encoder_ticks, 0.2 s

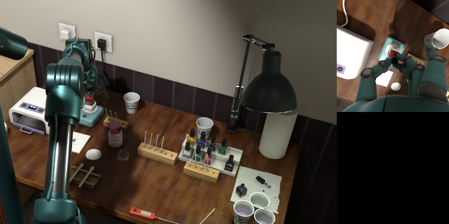R joints -68 51 60 3 53 83, 328 732 157, 13 24 -96, 95 -31 5, 3, tips 0 -11 142, 35 77 145, 12 16 147, -12 6 145, -35 77 145. Camera -64 -776 1299, 36 69 -63, 91 -41 6
1276,2631,2734,2077,2646,2996,3,0,-11,142,35,77,145,12,16,147,-12,6,145,-35,77,145

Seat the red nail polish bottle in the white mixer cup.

1278,2634,2732,2068,2647,2995,0,0,1,136,35,78,145,12,-6,137,-12,9,146,-35,77,145
